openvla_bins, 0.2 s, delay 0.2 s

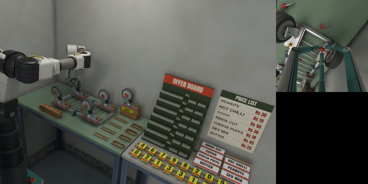R -542 -58 1851, -14 89 43, 48 -32 82, 24, tips 0 -17 199, 17 9 199, -16 8 199. Base. Camera 981, 13 -88 -45

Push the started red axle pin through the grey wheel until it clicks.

123 132 120 137 131 123 39 128 127 129 128 128 128 128 128 128 128 128 128
